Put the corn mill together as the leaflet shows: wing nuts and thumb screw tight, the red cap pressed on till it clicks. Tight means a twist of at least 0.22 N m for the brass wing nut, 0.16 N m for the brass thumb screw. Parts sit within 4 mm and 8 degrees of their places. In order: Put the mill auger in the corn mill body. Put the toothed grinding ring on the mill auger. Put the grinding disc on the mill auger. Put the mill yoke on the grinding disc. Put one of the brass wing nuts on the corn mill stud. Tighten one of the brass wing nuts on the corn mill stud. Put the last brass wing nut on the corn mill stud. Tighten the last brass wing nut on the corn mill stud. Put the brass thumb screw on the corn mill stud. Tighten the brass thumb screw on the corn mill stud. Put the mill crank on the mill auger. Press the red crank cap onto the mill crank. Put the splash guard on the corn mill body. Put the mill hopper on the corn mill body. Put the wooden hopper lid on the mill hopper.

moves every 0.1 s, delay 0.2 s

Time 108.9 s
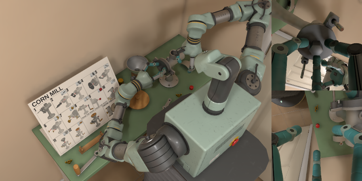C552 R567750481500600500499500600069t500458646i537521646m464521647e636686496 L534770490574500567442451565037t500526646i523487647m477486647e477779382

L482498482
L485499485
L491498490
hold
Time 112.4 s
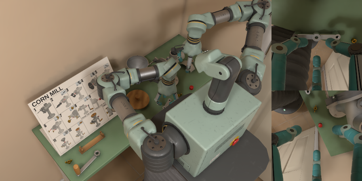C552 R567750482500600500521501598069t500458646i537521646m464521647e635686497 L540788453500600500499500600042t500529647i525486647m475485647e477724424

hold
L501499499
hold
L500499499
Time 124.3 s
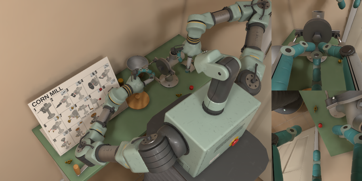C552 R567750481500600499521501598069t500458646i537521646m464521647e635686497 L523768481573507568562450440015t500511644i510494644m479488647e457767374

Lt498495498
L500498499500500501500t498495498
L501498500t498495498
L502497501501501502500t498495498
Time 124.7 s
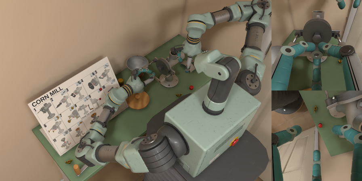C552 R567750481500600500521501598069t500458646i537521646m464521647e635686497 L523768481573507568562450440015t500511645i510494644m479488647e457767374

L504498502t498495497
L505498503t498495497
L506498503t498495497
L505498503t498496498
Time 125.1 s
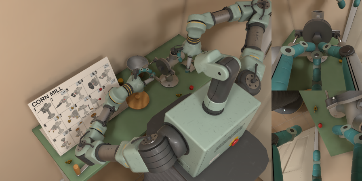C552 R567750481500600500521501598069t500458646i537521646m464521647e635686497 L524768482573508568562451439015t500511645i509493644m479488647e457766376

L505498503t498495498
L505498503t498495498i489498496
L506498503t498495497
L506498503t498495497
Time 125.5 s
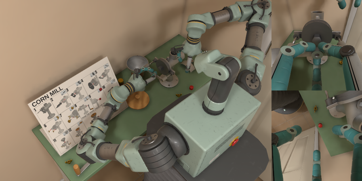C552 R567750481500600500521500598069t500458646i537521646m464521647e635686497 L526768483573508568562451439015t500512645i509494644m479488647e458766378

L505498503t498495498
L505498503t498495498
L505498503t498495498
L506498503t498495498
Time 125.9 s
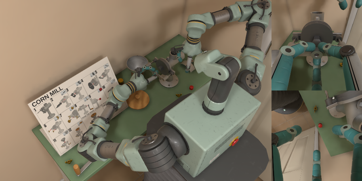C552 R567750481500600499521501598069t500458646i537521646m464521647e635686497 L528768485573508568562451439015t500512645i510494644m479488647e459766380

L505498504t498495497
L506498503t498495497
L505498503t498495497
L505498503t498495498
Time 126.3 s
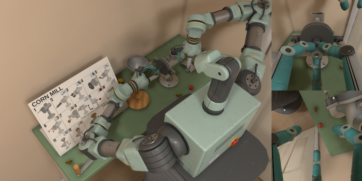C552 R567750481500600500521501598069t500458646i537521646m464521647e635686497 L530768487573508568562451439015t500512645i510494644m479488647e460766382

L505498503t498495498
L506498503t498495498
L506498503t498495497
L505498503t498495497
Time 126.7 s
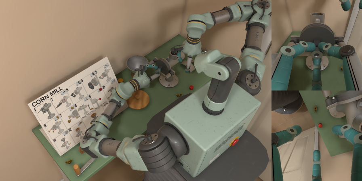C552 R567750481500600500521501598069t500458646i537521646m464521647e635686497 L531768488573508568562451439015t500512645i510494644m479488647e462766384

Lt498495497
L500498498t498495498
Lt498495498
Lt498495498
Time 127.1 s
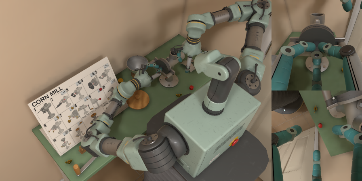C552 R566750481500600500521500598069t500458646i537521646m464521647e635686497 L532768489573508568562451439015t500511644i509494644m479488647e462766385

Lt498495498
Lt498495498m525514486
Lt498495498
Lt499497499i494500498m516509493
Lt500499500i499500500m503502499
Lt500501500i501499500m499499500
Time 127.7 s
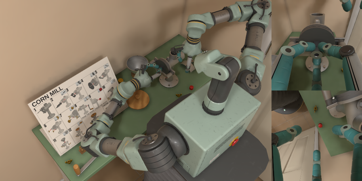C552 R567750481500600500521501598069t500458646i537521646m464521647e635686497 L532768489573508568562451439017t500512645i510494645m478488648e462766384

Lt500503500i502498500m498499500
Lt500504500i503498500m498499500
Lt500509500i507495500m496498499
Lt500517501i515491501m490494499
Lt500515501i514492502m493495499
Lm498498500
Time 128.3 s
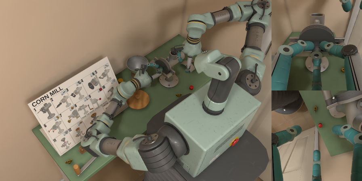C552 R567750481500600499521501598069t500458646i537521646m464521647e635686497 L533768489573508568562451439029t500519645i515490645m474485647e462766384

Li505498501m502501500
L498499496t500502500
L492499491
L485498485
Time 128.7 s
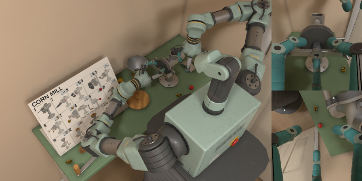C552 R567750481500600500521501598069t500458646i537521646m464521647e635686497 L532768489573508568562451439050t500532646i527484646m470483647e462766384

L480498481
L481498480
L484498483
L488498488501500500500
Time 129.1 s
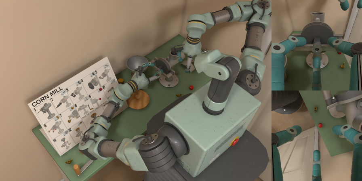C552 R567750481500600499521501598069t500458646i537521646m464521647e635686497 L527768484573508568562451439050t500533646i528484647m471483647e458766378

L494499493
L498499496
hold
hold
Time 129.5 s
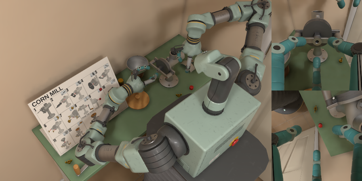C552 R567750481500600500521501598069t500458646i537521646m464521647e635686497 L523768481573508568562451439050t500533646i528484647m471483647e457767374

Lt500501501i502499501m499500501
Lt500511504i510494503m491495503
Lt500527505i525486504m476486504
Lt500539500i534480500m466480500
Lt500535496i532482496m468482496
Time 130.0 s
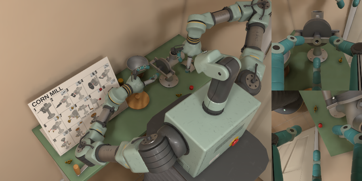C552 R567750481500600500521501598069t500458646i537521646m464521647e635686497 L523768481573508568562452439075t500546651i539477650m461477650e457767374

hold
Lt500510497m491495497
Li503498499
Lt500501500
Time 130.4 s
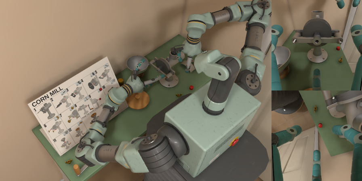C552 R567750481500600500521501598069t500458646i537521646m464521647e635686497 L523768481573508568562452439142t500581647i570460647m430460647e457767374

hold
R496498501 L501496498499500502500t500490500i493504500m506503500
R488497508 L502491495498500508500t500487500i489506500m510506500
R477495516 L502484491497500514500t500489500i490506500m510505500
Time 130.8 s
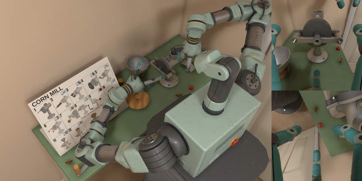C552 R566750482500600500521501598069t500458646i537521646m464521647e635686497 L523768481573508568563452439142t500579647i569460647m431460647e457766374

R468494522 L503478488496500519500t500492500i490506500m509505500e465440514
R463493526 L504474485495501521500t500494500i490506500m509505500
R458493530 L506470483494502525500t500495500i490506500m509505500e479444518
R453492534 L506466482492503529500t500495500i490506500m509505500e485440524
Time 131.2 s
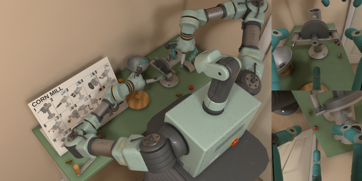C552 R557748489500600499521501598069t500458646i537521646m464521647e626684499 L524762478570525567571463440113t500565647i555469647m444468647e446748379

R449491537 L507462482492504532500t500494500i490506500m509506500e490430530
R448490538 L507462482491505533500t500492500i490506500m510506500
R448490539 L507466482491505530500t500492500i490506496m510506500
R448491538 L506472484492505525500t500491500i489506492m510506495
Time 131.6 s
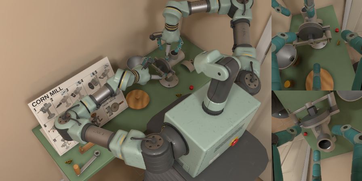C552 R539746502500600499521501598069t500458646i537521646m464521647e610681501 L526750471557555561578485439090t500558647i543476647m455474647e441725388

R453492534 L505479488493505517500t500492499i489506487m510506490
R460493529502501500500 L503486491495504511500t500492500i490506490m511506487
R470494521 L501492495497502506500t500489493i491505494m510505491
R480496513 L501496497t500488490i491505498m510505495
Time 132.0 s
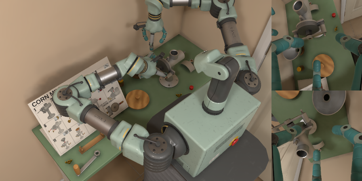C552 R522743516500600499522501598069t500458646i537521646m464521647e591680499 L527743467545573552577499436060t500547646i528484634m469483637e444704395

R490497506 L501498498t500488487i495503499m508505498
Lt500489492i496502500m505503499
Lt500491496m503502500
Lt500493499
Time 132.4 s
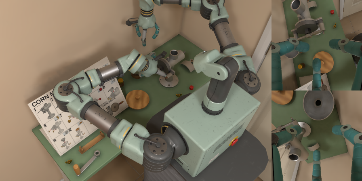C552 R517743520501600500522500598069t500458646i537521646m464521647e584680498 L527742467543574551576501435036t500531633i520488633m479488633e445702396

Lt500495500
Lt500501501i499501499m501501499
Lt500498500i500500499m501500500
Li500499500
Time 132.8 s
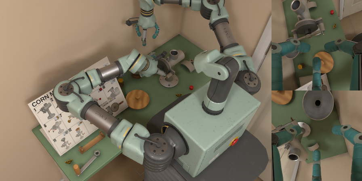C552 R517743520500600500522500598069t500458646i537521646m464521647e585680498 L527742467543574551576501435030t500524633i519489633m481489633e445702396

L501499499i500500501
hold
hold
Lm499500500
hold
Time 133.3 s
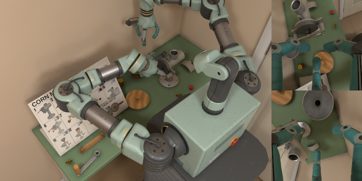C552 R517742520500600500522500598069t500458646i537521646m464521647e585680498 L527742467543574551576501435028t500522633i519489633m481489633e445702396

hold
B500499498
B501496488
B502492471
B503487453
B503483440
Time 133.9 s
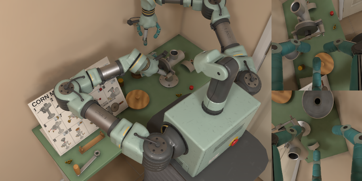C552 R522742522501600501526499597069t500458646i537521646m464521647e590680499 L531742469545574550574501433028t500522633i519489633m481489633e447702402

B503480434
R503499500 B503480434
B503482440
B503486451
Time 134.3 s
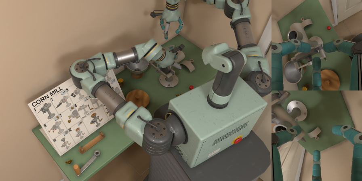C552 R556743534500600500543500591069t500458646i537521646m464521647e618680499 L555743480553574541561500420028t500522633i519489633m481489633e460702429

B502491468
B500497486
hold
hold
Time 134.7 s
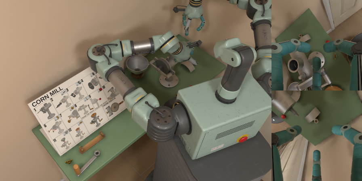C552 R576743538500600500551500586069t500458646i537521646m464521647e633680496 L570742484557574535552501415028t500522633i519489633m481489633e468702442

hold
hold
hold
hold
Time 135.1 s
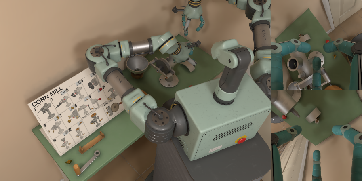C552 R574742537501600500551499586069t500458646i537521646m464521647e633680496 L568742483557574535552501415028t500522633i519489633m481489633e468702442

hold
hold
L499497494500502506500
L500496491499504513500
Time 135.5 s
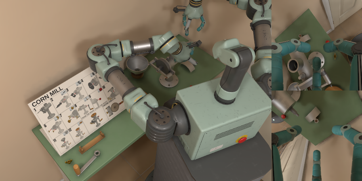C552 R575743537500600500551500586069t500458646i537521646m464521647e633680496 L569742484557574535552501415028t500522633i519489633m481489633e469702442

L501495488498508522500
L502497485496510527500
L502506483495511529500
L502518481494511527500
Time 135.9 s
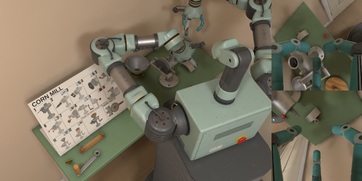C552 R575742537500600500551500586069t500458646i537521646m464521647e633680496 L568742480542586530544510411028t500522633i519489633m481489633e476689446

L501536483494510523500
L500550486495508519500
L500559488495507516500
L500562489495507515500
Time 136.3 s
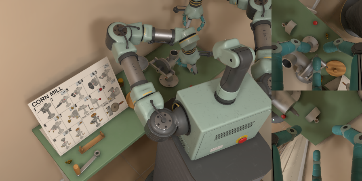C552 R575742537500600500551500586069t500458646i537521646m464521647e633680496 L568753475517596520529514405028t500522633i519489633m481489633e491682451

L500562490495507514500
L499561492495507514500
L497558496495506512500
L494553502496505510500
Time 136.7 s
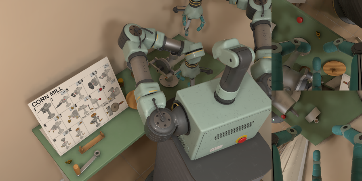C552 R575743537500600500551500586069t500458646i537521646m464521647e632680496 L568776471501599513518513403028t500522633i519489633m481489633e503690457

L490547509498503506500
L487540514
L487531515
L489522512
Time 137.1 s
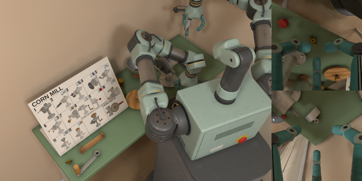C552 R575742537500600500551500586069t500458646i537521646m464521647e632680496 L565794474492599509513510401028t500522633i519489633m481489633e509701460

L493512507
hold
hold
hold
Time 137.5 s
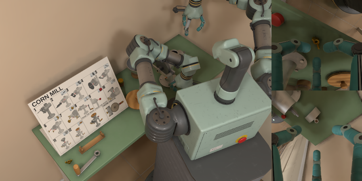C552 R575743537500600500551500586069t500458646i537521646m464521647e633680496 L562800478492599509513510401028t500522633i519489633m481489633e508705460

hold
L500508500500501500500
L500517501500502500500
L500524502
L499521502
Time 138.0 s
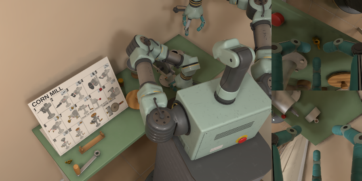C552 R575742537500600500551500586069t500458646i537521646m464521647e632680496 L562802478492599509512510401028t500522633i519489633m481489633e508707460

L499513500500501500500
hold
hold
L499499499
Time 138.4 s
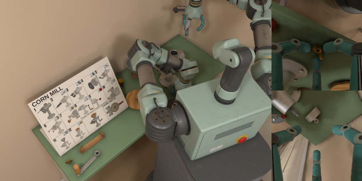C552 R575743538500600500551500586069t500458646i537521646m464521647e632680496 L562809479492599509511510401028t500522633i519489633m481489633e509712460

hold
Lt500496500i496502500m504502500
Lt500495500i495503500
Lt500495500i495503500m505503500
Lt500496500i495503500m505503500
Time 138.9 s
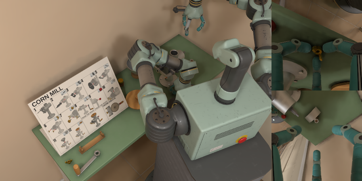C552 R575742537500600500551500586069t500458646i537521646m464521647e632680496 L562809479492599509510510401022t500519633i516491633m483490633e509712460

Lt500496500i495503500m505503500
Lt500496500i495503500m505503500
Lt500501499i499501499m505503499
Lt500502499m505503499
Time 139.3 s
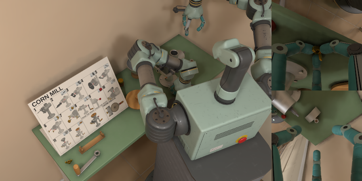C552 R575742537500600500551500586069t500458646i537521646m464521647e632680496 L562809479492599509510510401012t500515633i511493634m488493633e509712460

L500500498m503502499
Lt500496499i496502498m502502498
Lt500493497i493504496m504503496
hold
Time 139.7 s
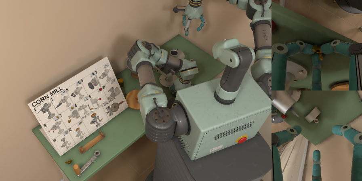C552 R575743537500600500551500586069t500458646i537521646m464521647e632680496 L562809479492599509510510401011t500517632i511494633m491494633e509712460

L499499499t500495498
hold
L499500499
Lt500496498i496504497m503503497
Lt500497498i496504498m502502498
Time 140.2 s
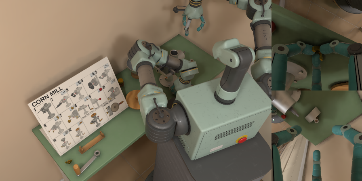C552 R575742537500600500551500586069t500458646i537521646m464521647e632680496 L562809479492599509510510401009t500516632i510494633m491494632e509712460

L499499499t500496498i496504497m503503498
Lm503503497
Li495505497m504503497
Lt500497498i497504498m502502498
hold
Lt500496498
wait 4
L499500499
hold
hold
L500488496i496505497m503503498
L501478494t500495497
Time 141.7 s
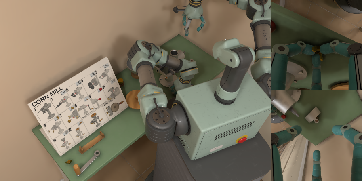C552 R575742537500600500551500586069t500458646i537521646m464521647e632680496 L562809479492599509510510401010t500516632i510494633m491494632e509712460

L501469490
L499469486t500496498i497504498m502502499
L498470481
L497472480i497504497
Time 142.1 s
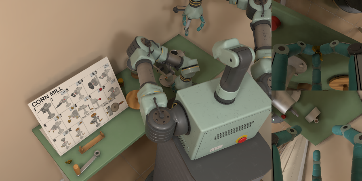C552 R575743538500600500551500586069t500458646i537521646m464521647e632680496 L562801476492599509510510401009t500516632i510494633m491494633e508705460

L496472480500497499500m502503498
L493471482501493498500
L490467485502484493500
L487462487503476489500
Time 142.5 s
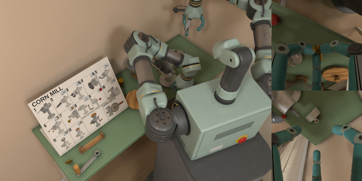C552 R575742537500600500551500586069t500458646i537521646m464521647e632680496 L561791470493599510514511401009t500516633i510494633m490495633e504698459

L484458488503469485500
L483456489502466484500
L483454490501465483500
L483454490499465483500t500495497m503503497
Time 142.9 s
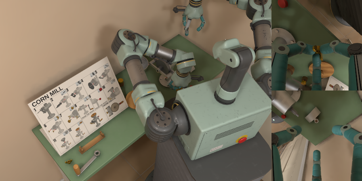C552 R575742537500600500551500586069t500458646i537521646m464521647e632680496 L556777466505599513547509412009t500516633i510494633m490495633e488693453

L483454490498465483500i496505496
L482456490497466482500m503503498
L481460489495466482500
L480466489494467481500
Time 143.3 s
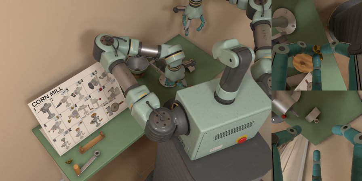C552 R575742537500600500551500586069t500458646i537521646m464521647e633680496 L550761463520597517580494440009t500516632i510495633m491495632e471691443

L484478491492467481500m503503497
L489489494491467481500t500496498i497504498m501502499
L494496496490468480500
L495498497489469480500
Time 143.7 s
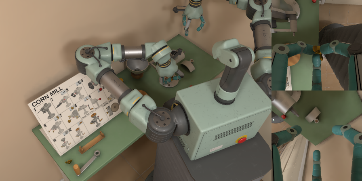C552 R575742537500600500551500586069t500458646i537521646m464521647e633680496 L545752460535592520593469479009t500516633i510495633m490495633e457697431

L495498497488470480500t500495497
L495499496486470480500
L495499496485471479500
L495499496484471479500
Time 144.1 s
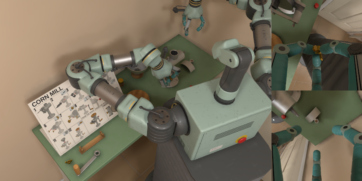C552 R575742537500600500551500586069t500458646i537521646m464521647e633680496 L543751460549584523583447519009t500515633i510495633m490495633e449708423

L495499496483472478500
L496499496482473478500
L495500497481474478500
L495500497480476478500
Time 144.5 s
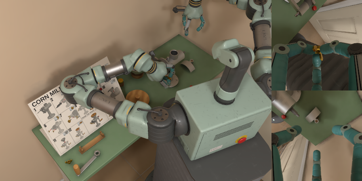C552 R575742537500600500551500586069t500458646i537521646m464521647e633680496 L542751459562575525553437556009t500515632i510495633m490495633e444719413

L495500497478477478500
L495500496477478478500
L495500496476478478500
L494501497476479477500
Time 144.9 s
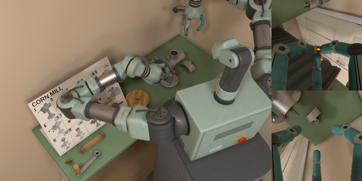C552 R575742537500600500551500586069t500458646i537521646m464521647e633680496 L540751458573563527516446583009t500515632i510495633m490495633e441728403

L495501497475481477500
L495501497475482477500
R501499499 L495501497474484477500
L495501497473485477500
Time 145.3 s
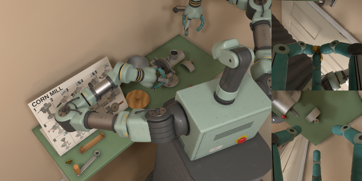C552 R575742537500600500551500586069t500458646i537521646m464521647e632680496 L538751457582550528483475595009t500515632i510495633m490495633e440736393

L496501498472486477500
L496501498471487477500
L496501499471489477500
L496502498470490477500
